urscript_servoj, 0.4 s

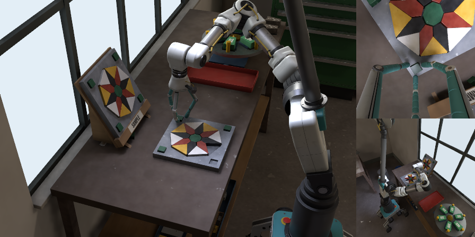R joints 142 44 -109 121 112 -82 50, 580 -143 835, 0 0 -100, 92 38 0, 38, tips 0 -25 199, 22 13 199, -22 13 199. Torso joints 127. Base. Camera 278 1314 1974, 16 -77 -61, -98 -20 -1
servoj([2.4766, 0.7612, -1.9062, 2.1121, 1.9582, -1.4373, 0.8645])
rq_move(200)
set_thumb([0.000, -0.025, 0.199])
set_index([0.022, 0.013, 0.199])
set_middle([-0.022, 0.013, 0.199])
set_torso([0.127])
set_base([0.000, 0.000, 0.0000])

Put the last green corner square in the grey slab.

servoj([2.5171, 0.7562, -1.8609, 2.0734, 2.0221, -1.4992, 0.8449])
rq_move(180)
set_thumb([0.000, -0.032, 0.199])
set_index([0.028, 0.016, 0.199])
set_middle([-0.028, 0.017, 0.199])
set_base([0.000, 0.000, -0.0002])
